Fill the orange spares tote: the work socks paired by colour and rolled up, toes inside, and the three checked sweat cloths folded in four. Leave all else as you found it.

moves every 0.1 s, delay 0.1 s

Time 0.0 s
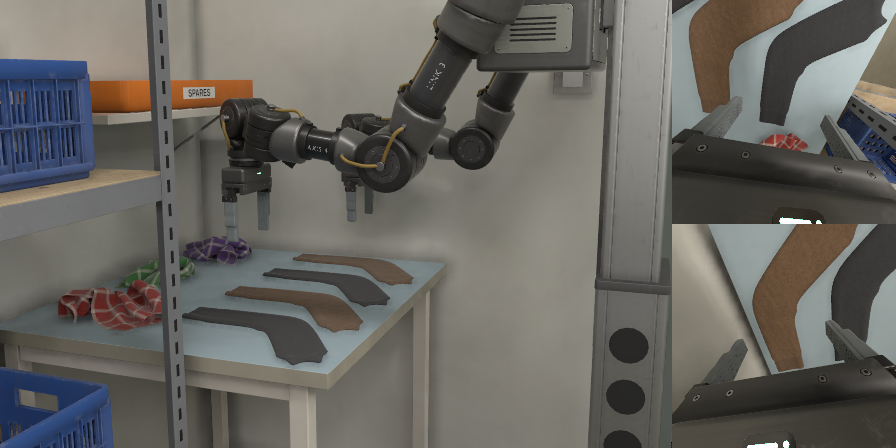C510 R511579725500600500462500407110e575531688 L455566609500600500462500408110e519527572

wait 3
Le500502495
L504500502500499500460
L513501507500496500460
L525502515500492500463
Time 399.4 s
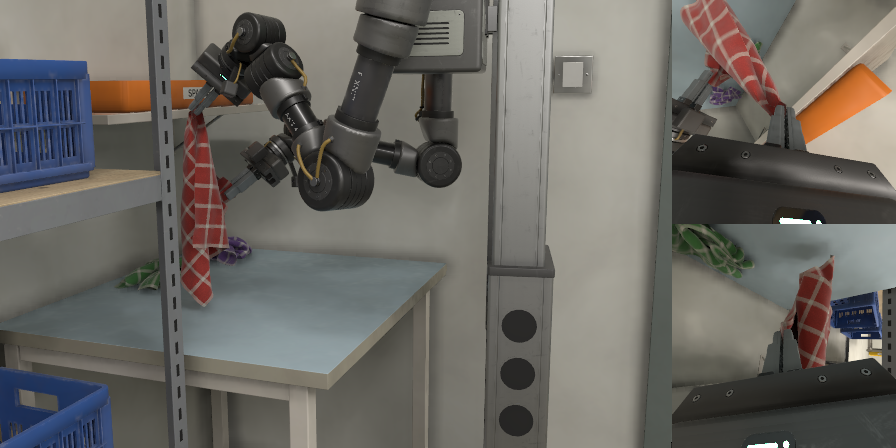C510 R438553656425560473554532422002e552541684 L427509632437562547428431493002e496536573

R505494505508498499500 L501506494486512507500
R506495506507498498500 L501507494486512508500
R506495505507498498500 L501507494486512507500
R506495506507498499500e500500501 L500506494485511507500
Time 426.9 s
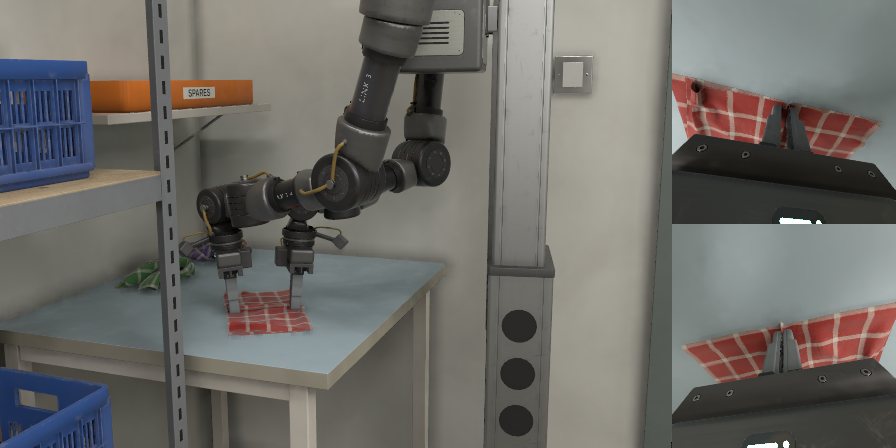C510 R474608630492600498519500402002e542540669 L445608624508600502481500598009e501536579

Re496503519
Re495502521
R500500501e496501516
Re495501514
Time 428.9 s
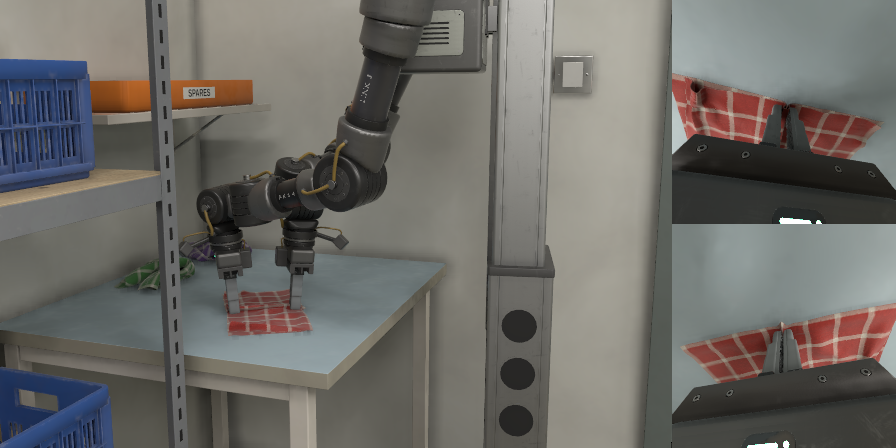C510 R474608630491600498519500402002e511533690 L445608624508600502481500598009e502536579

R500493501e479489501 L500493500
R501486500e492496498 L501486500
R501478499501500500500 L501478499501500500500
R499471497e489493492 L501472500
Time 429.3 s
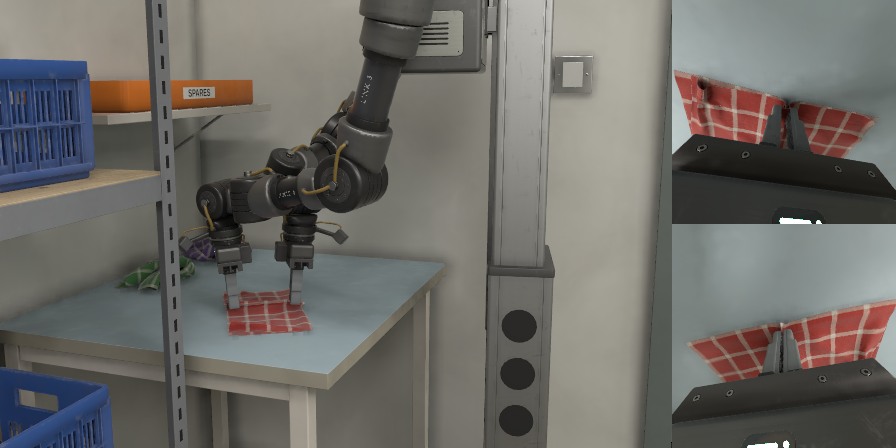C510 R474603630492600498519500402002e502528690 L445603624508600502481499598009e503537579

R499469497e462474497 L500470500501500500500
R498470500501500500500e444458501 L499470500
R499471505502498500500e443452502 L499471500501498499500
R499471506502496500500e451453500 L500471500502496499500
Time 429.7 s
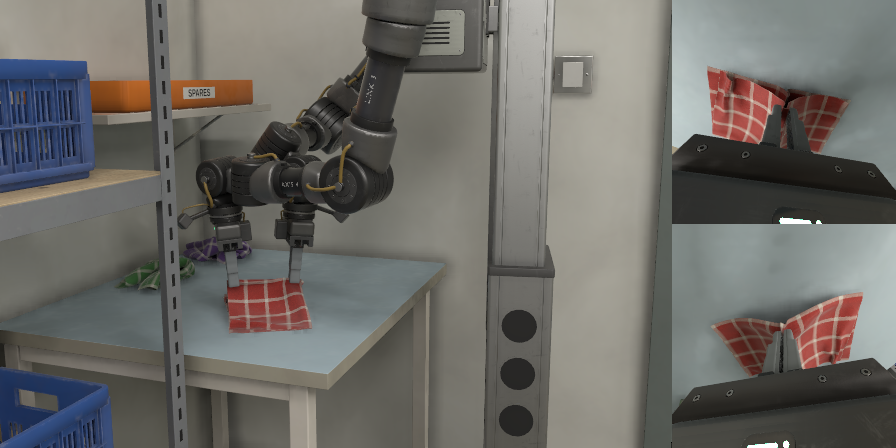C510 R474592630490600499520501402002e486515690 L445592624508600503480498598009e505537579

R500470507502495501500e459455498 L501470500502494499500e501500500
R500469508502494501500e465456497 L502469500502494499500e499500499
R500469507502493501500e470458496 L501469501503494499500e496499499
R498469507502493501500e473458495 L501470501503493499500
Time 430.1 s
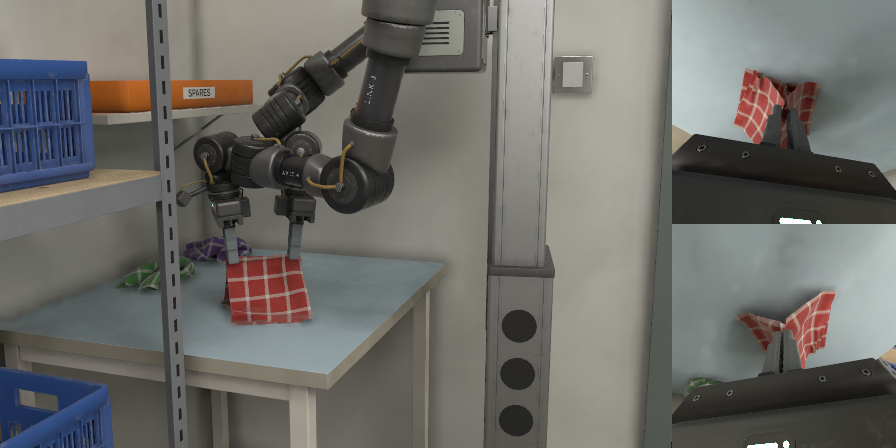C510 R474580633488599501528504404002e472499690 L445580624508599508473495596009e505537579

R497472509503491502500e477461495 L500472500503491499500
R496474510503489503500e480462495 L500474500504490500500
R495477512504486504500e483464496 L501477500505487501497
R493479513505484505500e485464496 L502480500506484501500
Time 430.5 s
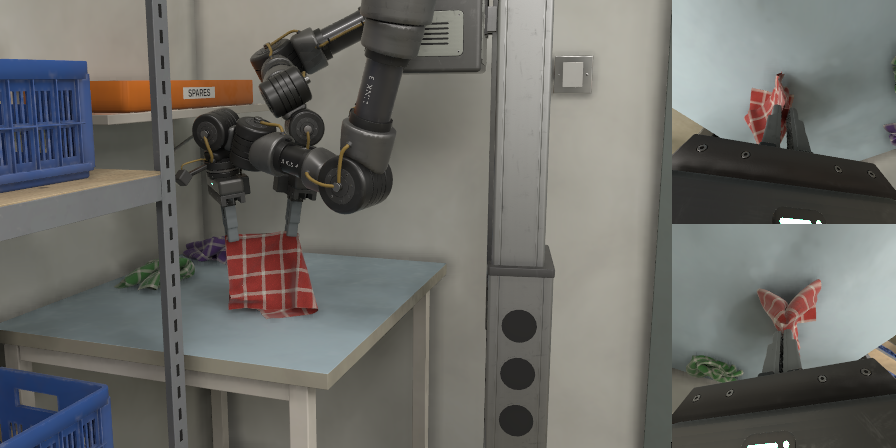C510 R472570636485599503539508408002e465487688 L445570625507599513462491592009e504537579

R492481514505482505500e487464496 L502482499507483502500
R491482514505482505500e488463496 L502482499507483502500
R492482515505482505500e489463496 L501482499507483502500
R491481515505482505500e491462496 L501482500506483502500
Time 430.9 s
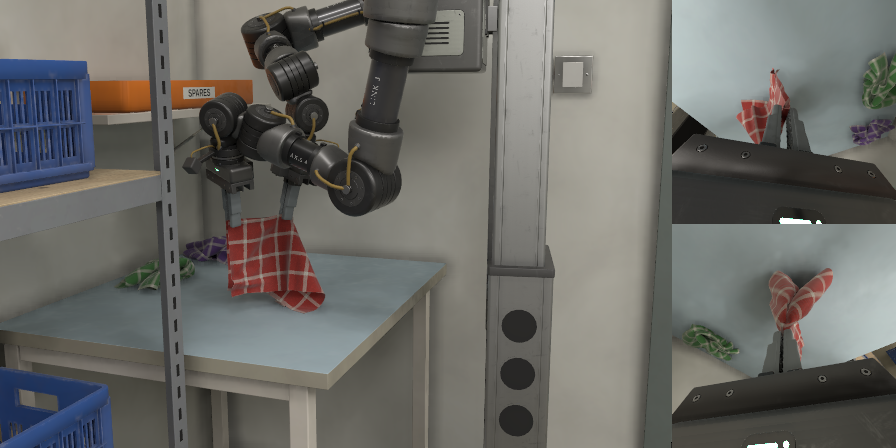C510 R469563642477597505558518420002e460473687 L446563624501597523442481580009e508538578

R490483514504482505500e494466498 L501484500506483502500
R489485512503482506500e496473503 L502485501505483503497
R488488511503482506500 L503488501505483504500e511504490
R487489511502482506500 L503489502504483505500e511503487
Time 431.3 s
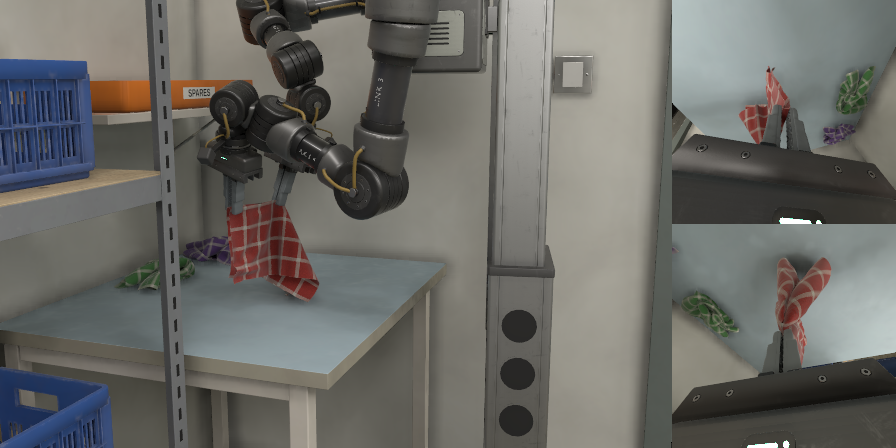C510 R465556647467594502576528441002e457458687 L446556624489595530425472560009e512539574

R486490511502482506500 L502490502504483505500e507503482
R486490512502482507500 L502490502504483506500e500503475
R486490511502482507500 L502490502504482506500e494503471
R488490510502483506500e505500532 L502490501504483505500e489501470
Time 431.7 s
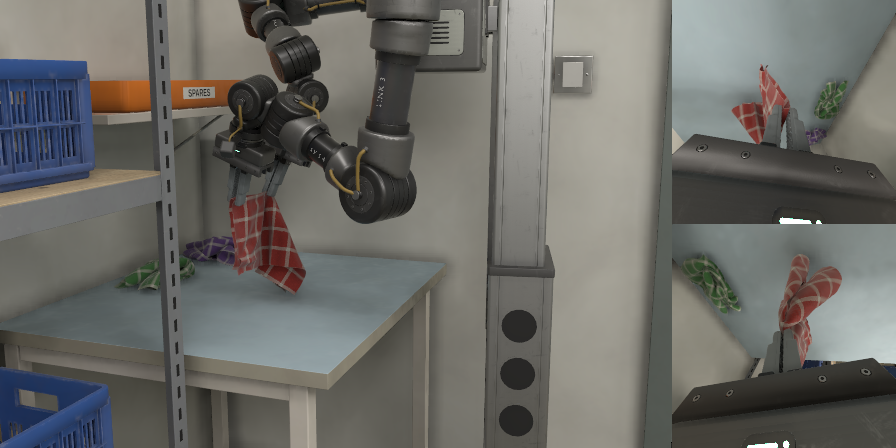C510 R459552652460591496585536461002e457455697 L447552625474592531416463539009e512540565

R489491508502486505500e506502531 L502491501504486504500e487499474
R492493507501489504500 L502494501504490503500e488498479
R495496504501493503500 L501496501502493502497e492499487
R497498502500496502500 L501498500501496501500e495499493
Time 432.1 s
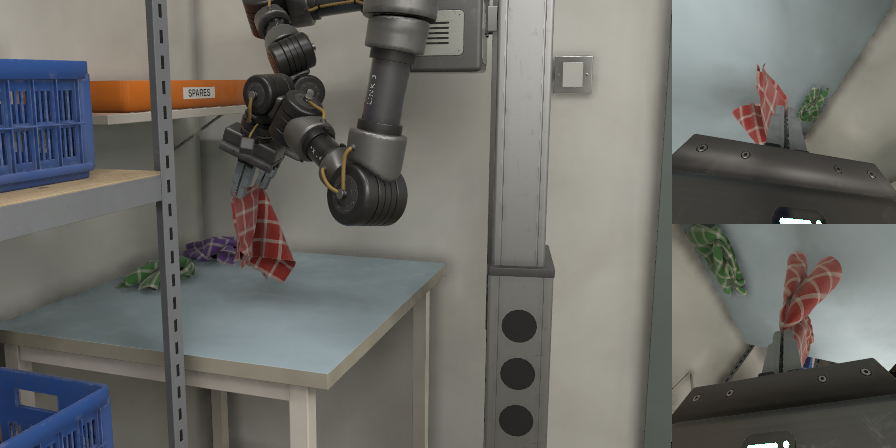C510 R456549654455589491588541476002e459456707 L448549626465589530413458524003e507540556

R499499500500498501500
L500500499501500500504
hold
hold
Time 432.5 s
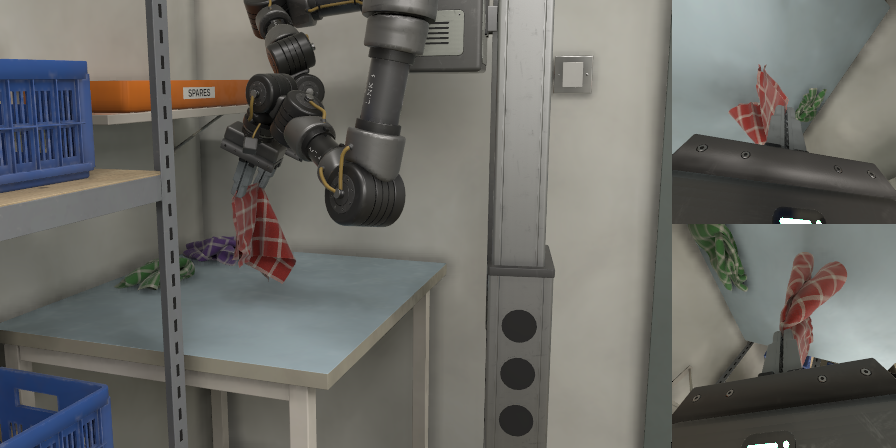C510 R456549654455589490588542477002e459456708 L448549625465589531412457523002e508540556

hold
hold
hold
R500500500
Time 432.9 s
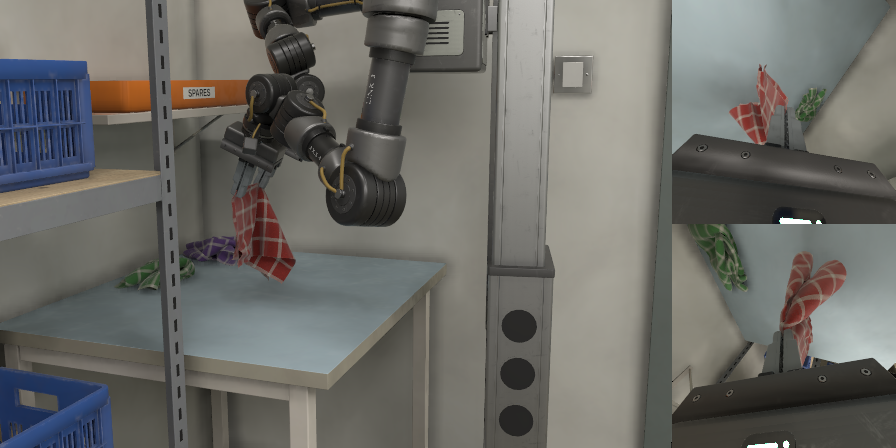C510 R456549654455589490588542477002e459456708 L448549625465588531412457523002e508540556

hold
hold
hold
hold
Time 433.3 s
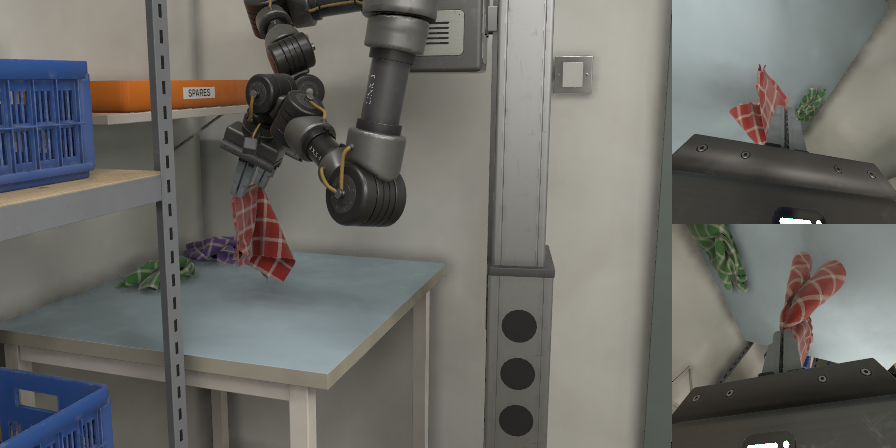C510 R456549654455589490588542477002e459456708 L448549625465588531412457523002e508540556

hold
hold
hold
hold
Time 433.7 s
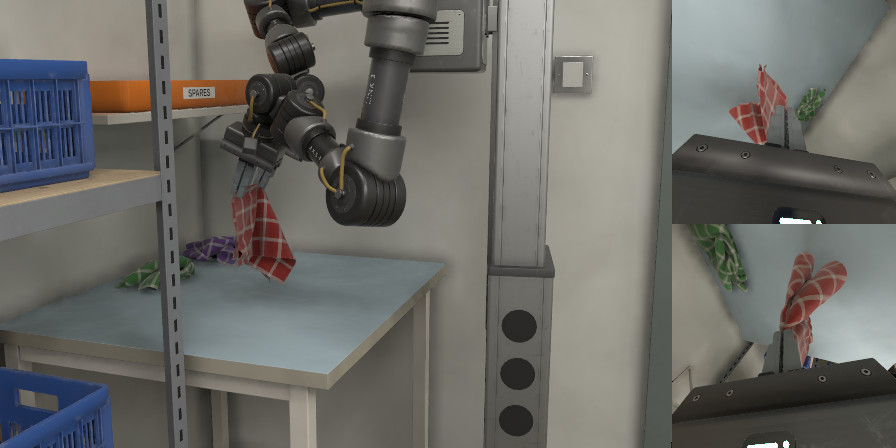C510 R456549654455589490588542477002e459456708 L448549625465588531412457523002e508540556

hold
hold
hold
Re501504502
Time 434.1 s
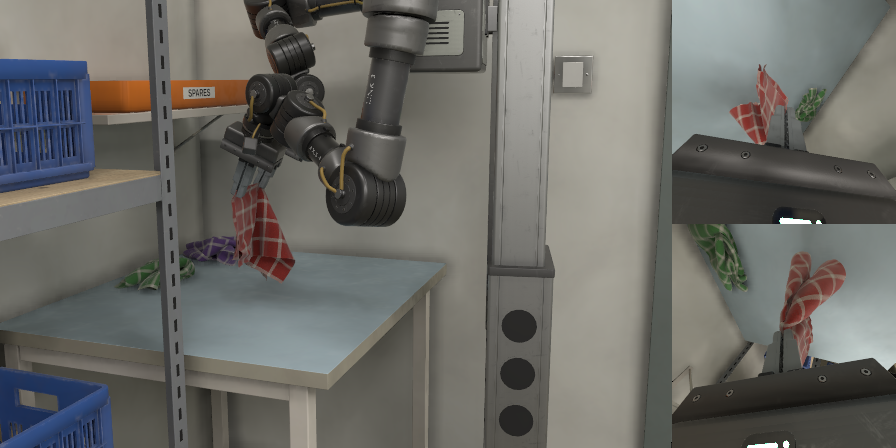C510 R456549654455589490588542477002e459456708 L448549625465588531412457523002e508540556

Re504515509
Re509529515
Re511535517
Re513538514
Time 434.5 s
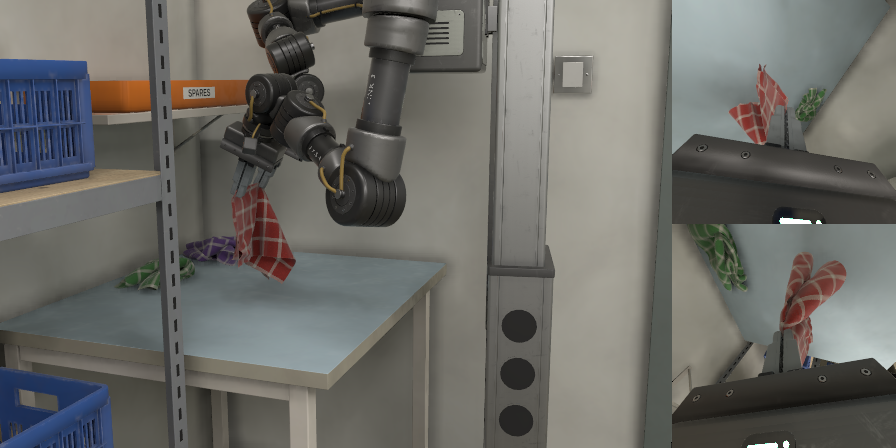C510 R456549654455589490588542477002e461461711 L448549625465588531412457523002e508540556

Re511532510
hold
hold
hold
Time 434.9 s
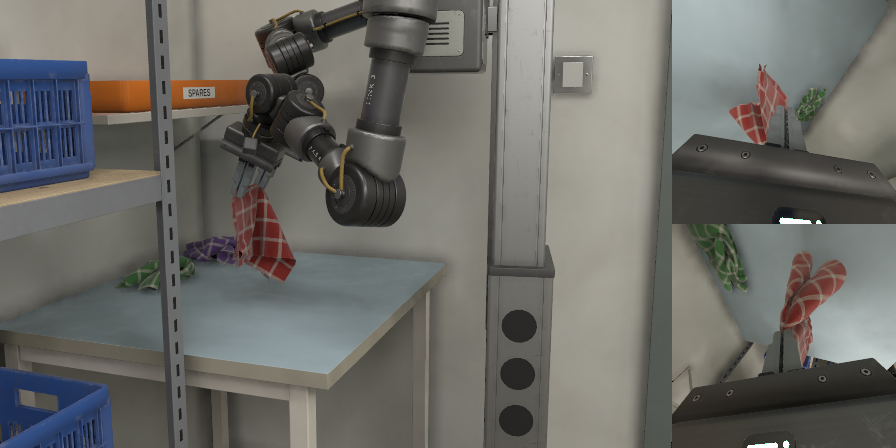C510 R456549655455589490588542477002e465473715 L448549626465588531412457523002e508540556

hold
R500500501
hold
hold
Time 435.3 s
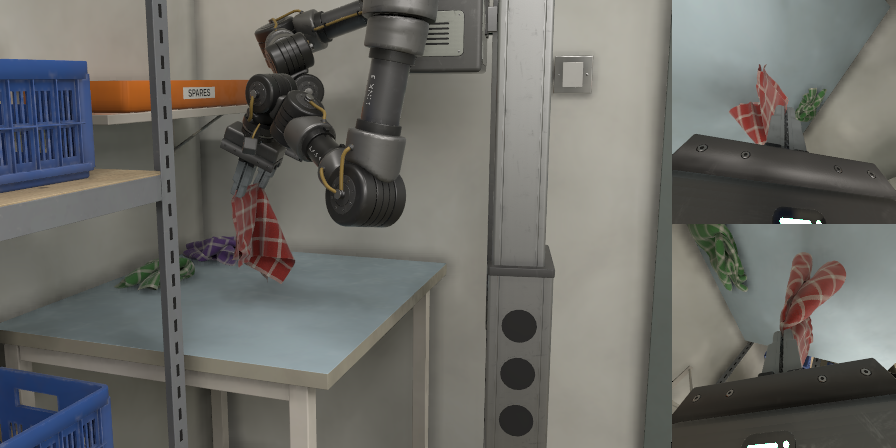C510 R455549655455589490588542477002e465473716 L448549626465588531412457523002e508540556

hold
hold
hold
hold
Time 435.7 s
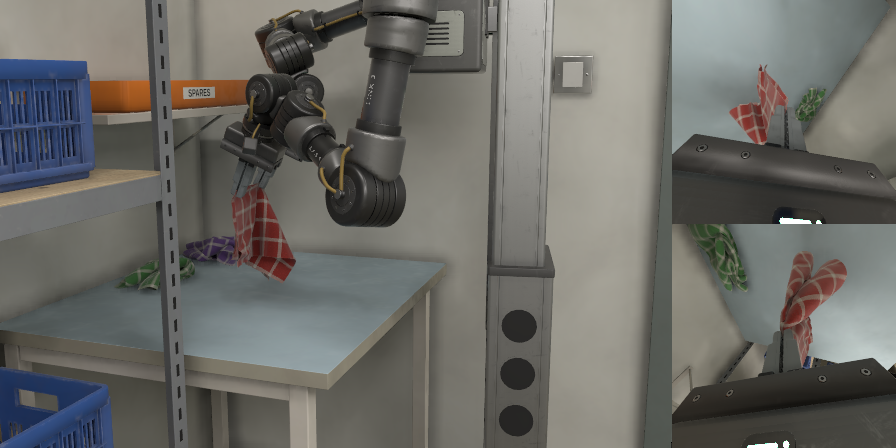C510 R455549655455589490588542477002e465473716 L448549625465588531412457523002e508540556

hold
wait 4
R500500500500500500522
hold
hold
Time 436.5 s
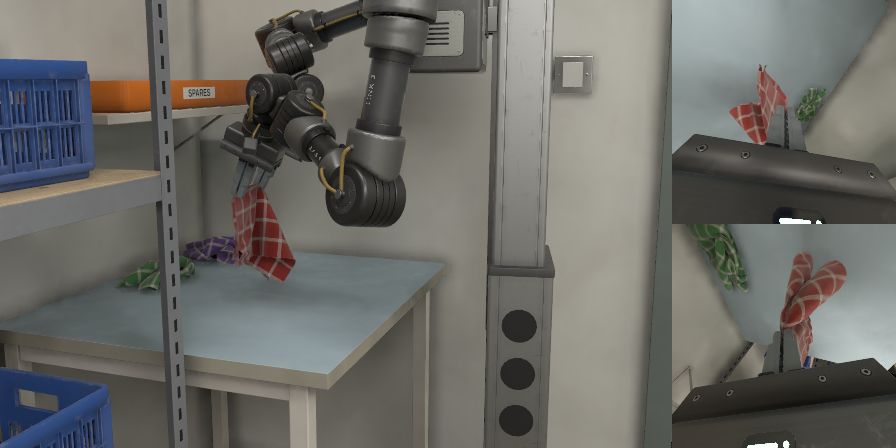C510 R455549655455589490588542477002e465473716 L448549625465588531412457523002e508540556

hold
hold
hold
hold
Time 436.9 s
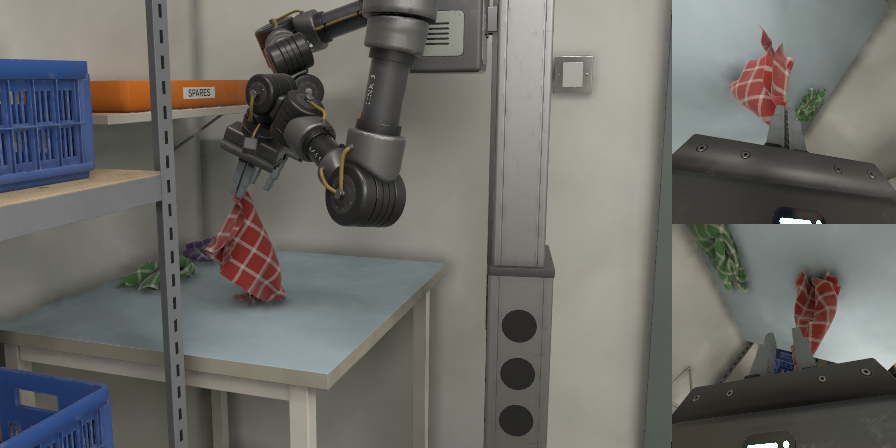C510 R455549655455589490588542477024e465473716 L448549625465589530412457523002e508540556

hold
hold
R502497500 L496493500500501501500
R505494500 L492485500499502503500
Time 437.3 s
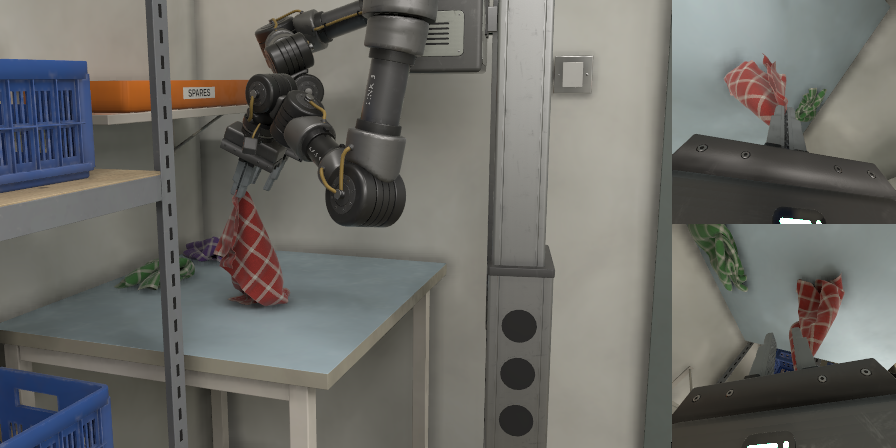C510 R456549655455589490588542477024e465473715 L448549625465589530412457523002e507540556

R507490499e491481488 L486475500499503506500
R509489499e489474483 L481470501500505509500
R509491496e488474479 L479466504501506511500
R510495494e490481478 L479465507502507512500
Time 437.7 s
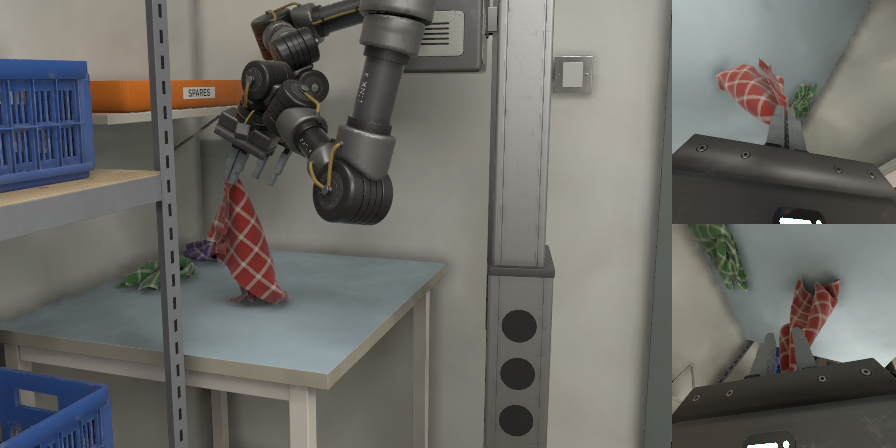C510 R458545654455589490588542477024e461465710 L442539626459585532418450527002e500538558

R510497493e492486476 L480464510502507512500
R509498493e493487476 L480464511502508512500
R508499493e494488476 L481464512502507513500
R507499493e495488477 L482463512503507514500
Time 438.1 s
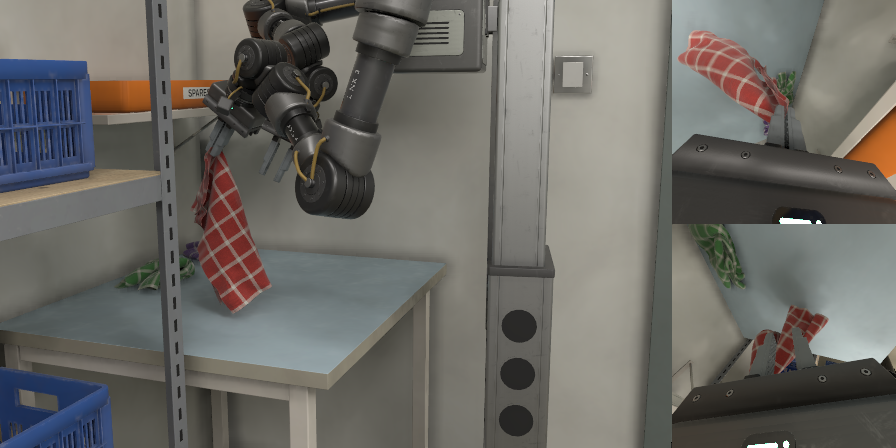C510 R462544652455589490588542477024e458459701 L434525630449577539430437534002e493536563

R506499493e496490479 L484463513505506513500
R505500493e497490480 L486463513506506513500
R504500495e498492484 L490469511505504511500
R503500497e498490487 L493475509504503509500
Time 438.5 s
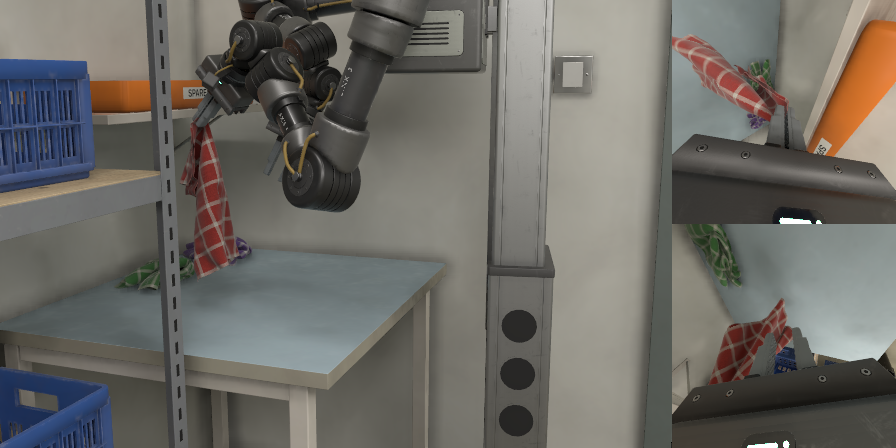C510 R464544649455589490588542477024e457455693 L428511634440565548445424535002e489534567

R502500498e499491490 L495485505503502505500
Re499492493 L497491503502501503500
L499496501
hold
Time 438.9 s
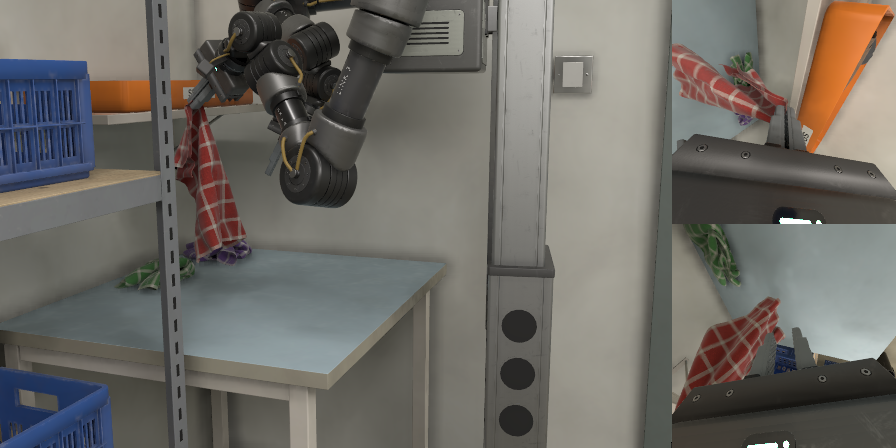C510 R465544648455589490588542477024e456453690 L426506636437559551451419533002e488534569

hold
hold
hold
L500500500
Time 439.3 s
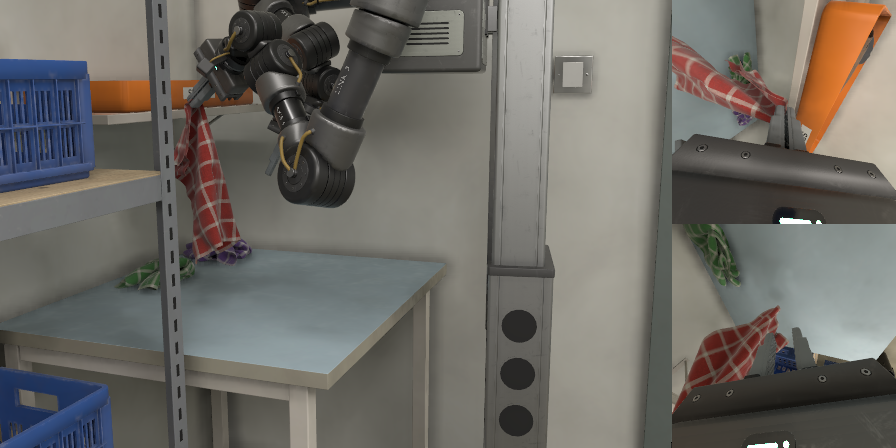C510 R465544648455589490588542477024e456453690 L426505636437559551451419533002e488534569

hold
hold
hold
hold
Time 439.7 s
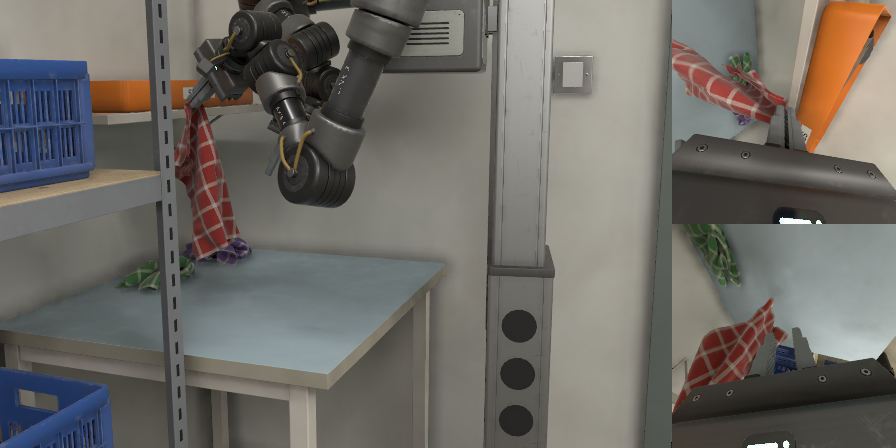C510 R465544648455589490588542477024e456453690 L426505636437559551451419533002e488534569

hold
hold
hold
hold
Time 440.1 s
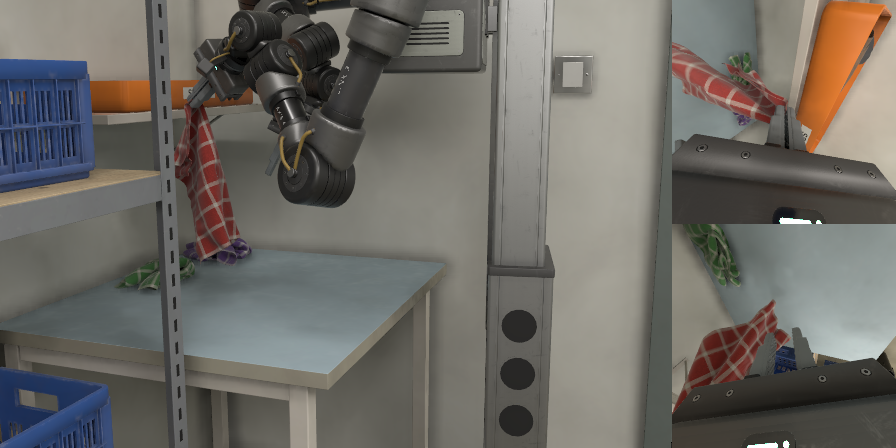C510 R465544648455589490588542477024e456453690 L426505636437559551451419533002e488534569

hold
hold
hold
hold
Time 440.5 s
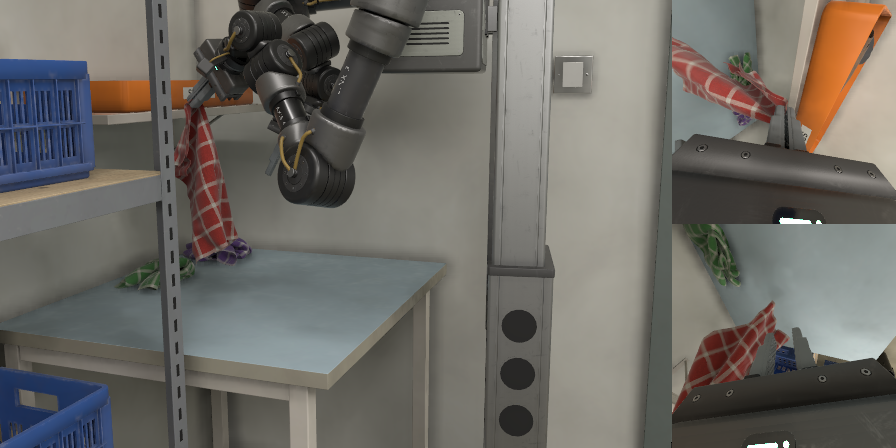C510 R465544648455589490588542477024e456453690 L426505636437559551451419533002e488534569

hold
hold
hold
hold
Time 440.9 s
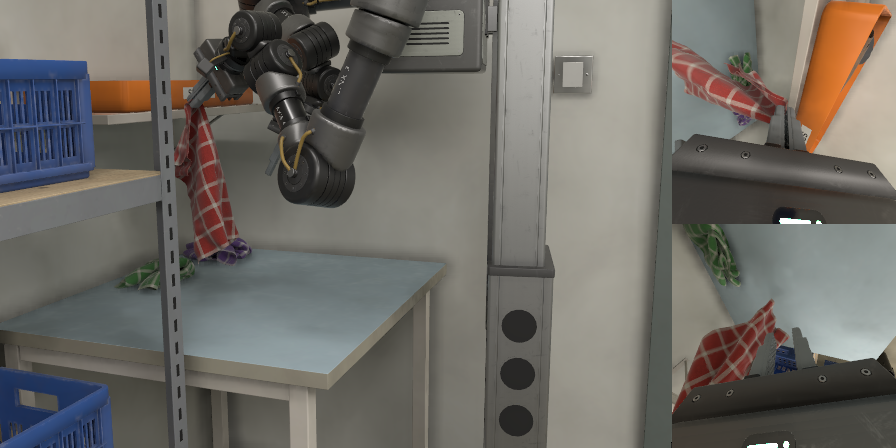C510 R465544648455589490588542477024e456453690 L426505636437559551451419533002e488534569

hold
hold
hold
hold
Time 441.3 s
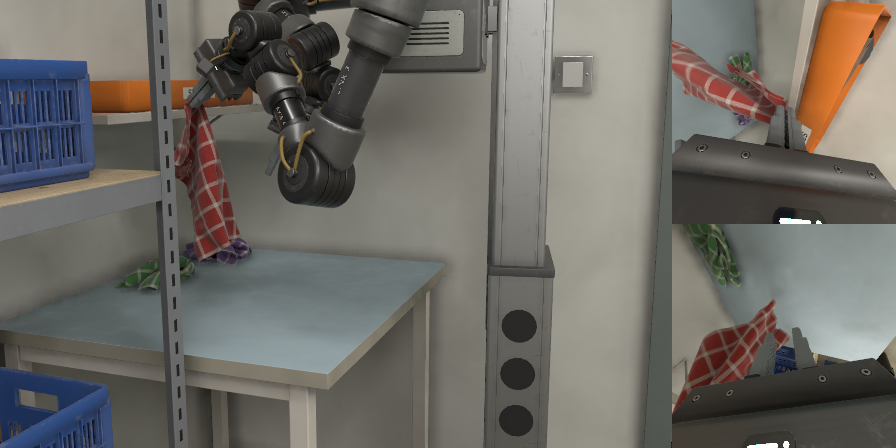C510 R465544648455589490588542477024e456453690 L426505636437559551451419533002e488534569

hold
hold
hold
hold
R499502495497502500500e499501502
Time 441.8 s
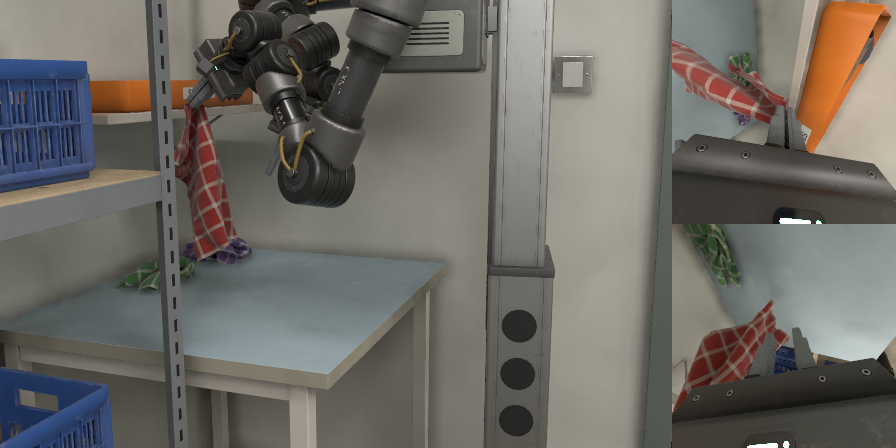C510 R465544648455589490588542477024e456453690 L426505636437559551451419533002e488534569

R497505490493504499500e502503509
R494508484488507499500
R492510480485509499500
R491511477483510499500
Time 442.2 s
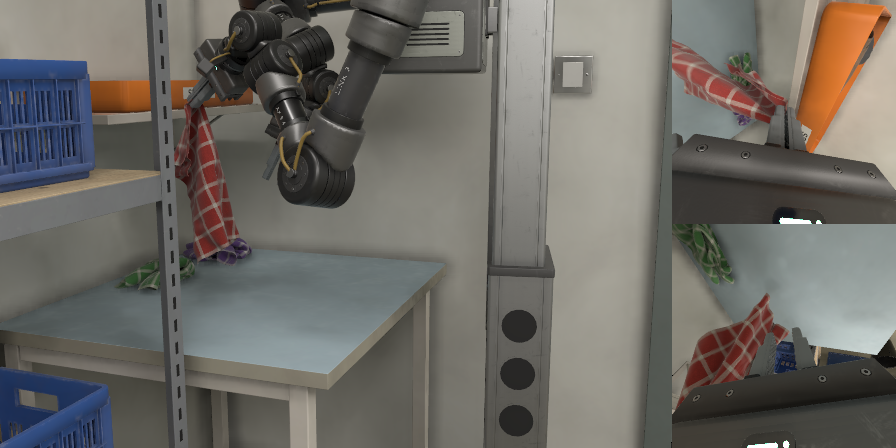C510 R463547643455587482586537465024e457457696 L426505636437559551451419533002e488534569

R492512476482510499500
R494512474482510498500
R496512473481509498500
R496512472481508497500e526545536
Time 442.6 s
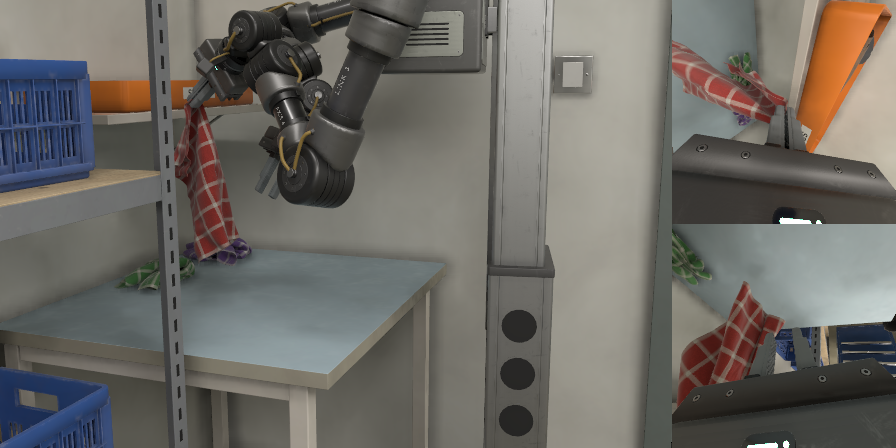C510 R460552633454583468581524446024e463473709 L426505636437559551451419533002e488534569

R496512474482508498500e526542530
R496509478484507498500e523535521
R497506484488505499500
R498503489492503499500
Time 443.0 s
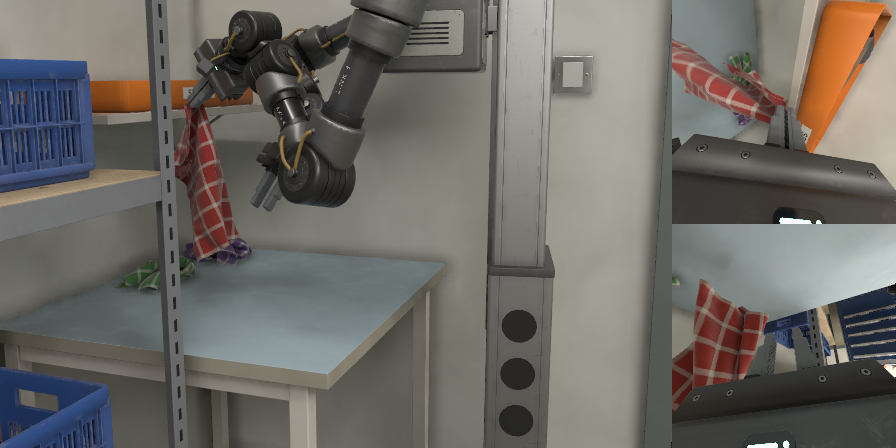C510 R458556624452577457575510435024e471486718 L426505637437559551451419533002e488534569

R499502493495502500500
R500501496497501500500
hold
hold
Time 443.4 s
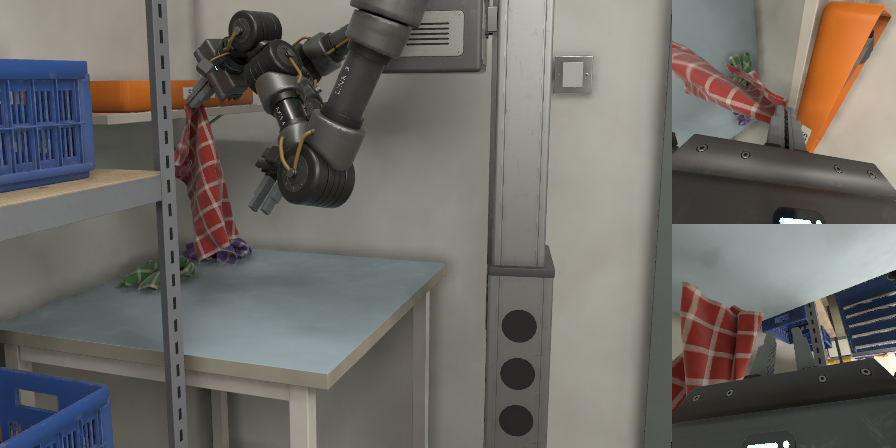C510 R458557623452575454574507433024e473489719 L426505636437559551451419533002e488534569

hold
hold
hold
Re512515506
Re525531510
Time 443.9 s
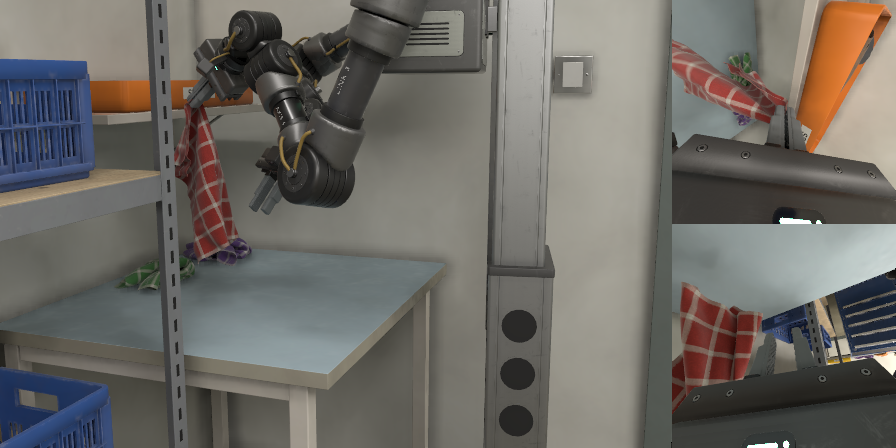C510 R458557622452575454574507434024e474491720 L426505636437559551451419533002e488534569

Re534541511
Re536542507
Re537540503
Re538539499
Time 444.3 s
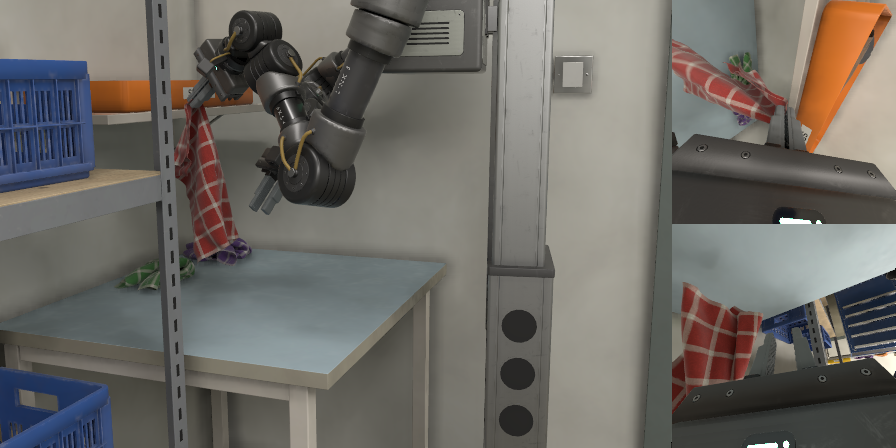C510 R458557623452575454574507434024e488506723 L426505637437559551451419533002e488534569

Re538537495
Re539537490
Re539535486
Re539533482
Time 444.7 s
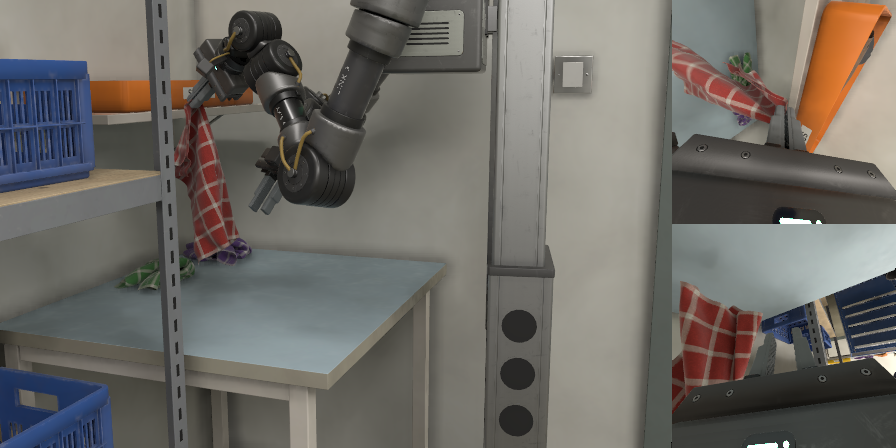C510 R458557623452575454575507434024e503521720 L426505636437559551451419533002e488534569

Re539530479
Re540528475
Re539526471
Re538524467
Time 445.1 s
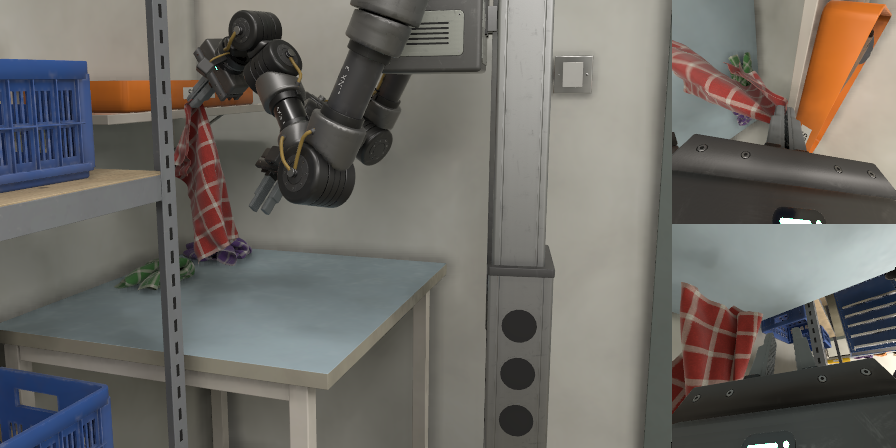C510 R458557622452575454575507434024e518532711 L426505637437559551451419533002e488534569

Re537521463
Re530515468
hold
hold
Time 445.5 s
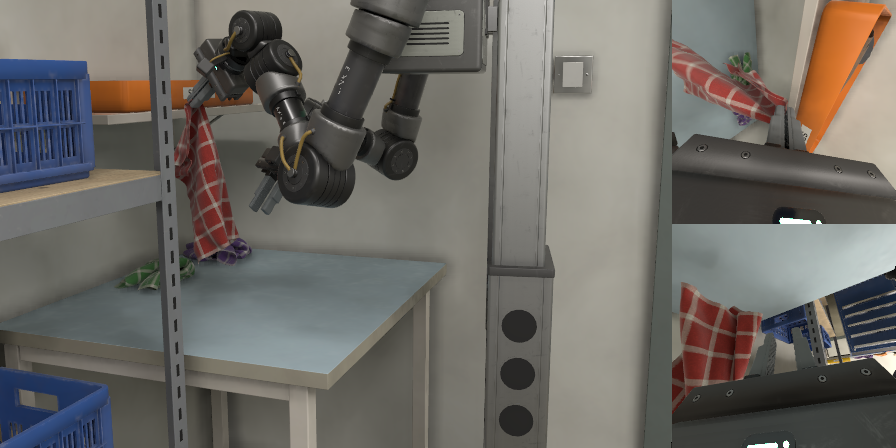C510 R458557622452575454575507434024e528537700 L426505636437559551451419533002e488534569

hold
hold
hold
R500500500
hold
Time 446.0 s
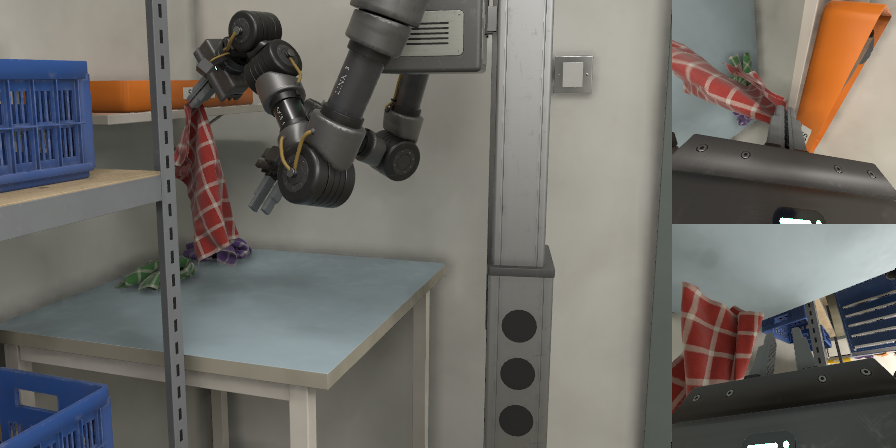C510 R458557623452574454574507433024e529538699 L426505637437559551451419533002e488534569

hold
hold
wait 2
R500500501
R499502507500502501500 L500501500
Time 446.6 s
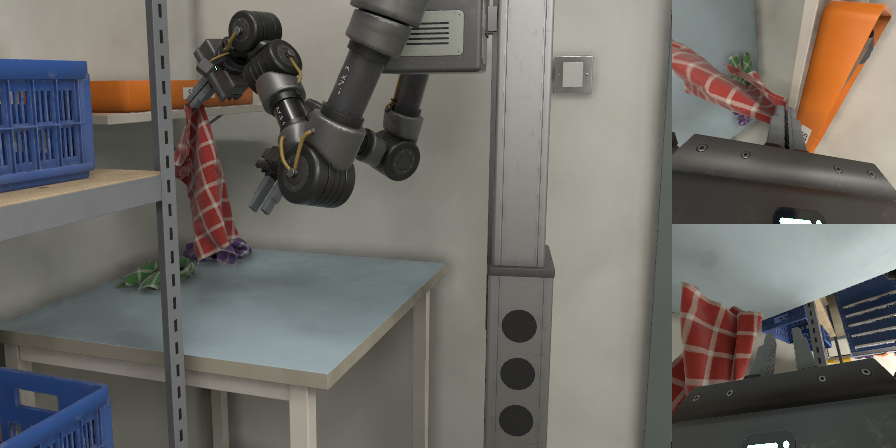C510 R458557623452574454574507433024e529538700 L426505636437559551451419533002e488534569

R498505515500505502500 L500502500
R499510524502507502500 L501503499
R501512530506508501500 L502504499499501499500
R503513531512508500500 L502505498
